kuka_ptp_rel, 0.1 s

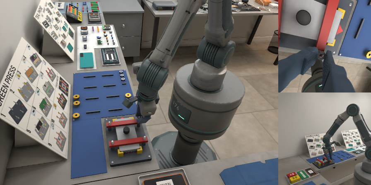R joints -17 22 123 -20 44 -130, 438 64 66, -5 -26 -96, -29 -92 27, 16. Torso joints 106. Base. Camera 754 540 657, -41 -65 -64, -87 49 6

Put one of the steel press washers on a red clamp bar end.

PTP_REL {A1 -0.32, A2 0.40, A3 -0.35, A4 -0.63, A5 0.69, A6 0.74}
GRIP(13.5)
